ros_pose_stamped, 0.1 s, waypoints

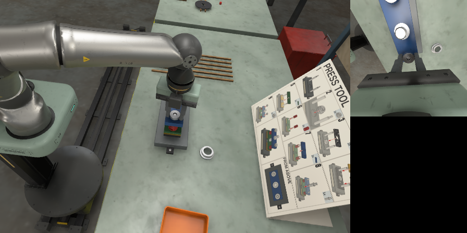R 570 -36 130, 0 0 -100, 99 -15 0, 31. Base. Camera 558 -449 649, 2 61 -79, 99 9 9
pose: {position: {x: 0.5703, y: -0.0363, z: 0.1301}, orientation: {x: 0.758, y: 0.653, z: 0.000, w: 0.001}}
gripper: {position: 0.0308}
base: {forward: 0.0000, left: 0.0000, turn_left: 0.000}

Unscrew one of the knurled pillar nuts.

pose: {position: {x: 0.5698, y: -0.0364, z: 0.1291}, orientation: {x: 0.470, y: 0.883, z: 0.000, w: 0.001}}
gripper: {position: 0.0007}
base: {forward: 0.0000, left: -0.0003, turn_left: 0.000}
